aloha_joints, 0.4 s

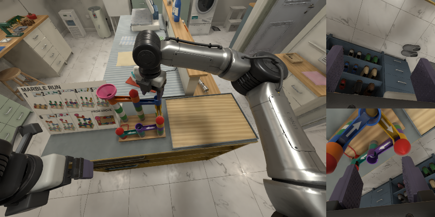R joints 98 25 -83 97 98 -100 115, 514 -71 321, 1 0 -100, -67 -74 -1, 56. L joints 107 55 -79 141 116 -98 89, 300 205 339, 0 0 -100, 0 -100 0, 94. Torso joints 400. Base. Head -18 57. Camera 226 -21 656, 51 -17 -84, -31 -95 0
[1.876, 0.968, -1.376, 2.469, 2.031, -1.703, 1.550, 1.00, 1.717, 0.442, -1.442, 1.689, 1.715, -1.740, 1.999, 0.60, 0.400, 0.000, 0.000, 0.000, -0.313, 1.003]

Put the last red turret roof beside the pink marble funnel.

[1.877, 0.968, -1.376, 2.467, 2.033, -1.705, 1.548, 1.00, 1.721, 0.636, -1.433, 1.941, 1.763, -1.736, 2.062, 0.60, 0.399, 0.000, 0.000, 0.000, -0.313, 1.003]
